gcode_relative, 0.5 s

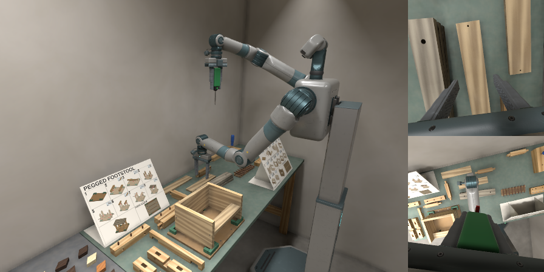R 574 152 675, 0 0 -100, -36 -93 0, 42. L 667 158 65, 0 0 -100, 100 0 0, 80. Base. Camera -213 1335 823, 56 -77 -31, -80 -59 1

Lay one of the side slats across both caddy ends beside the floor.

T1 G91 G1 X0.0 Y0.0 Z0.0 A0.0 B0.0 C0.0 S31.5
T2 G91 G1 X-1.2 Y0.9 Z-35.0 A0.0 B0.1 C-0.5 S79.8
